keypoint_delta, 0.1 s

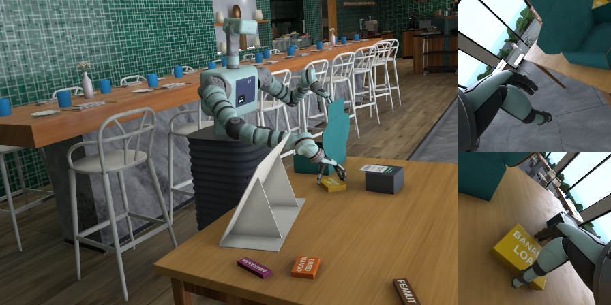R 348 613 1696, 5 100 2, 98 -6 19, 81, tips 13 -11 103, 18 87 105, 3 90 105. L 459 439 2290, 5 100 -6, -67 8 74, 50, tips 12 -8 105, 18 -70 105, 4 -70 105. Base. Camera 642, -3 26 96, 100 10 0

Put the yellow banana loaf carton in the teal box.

R500512501501499499501500499t500500500i500502500m500501500 L500500500497500504503499497t500500500i500501501 B500500500
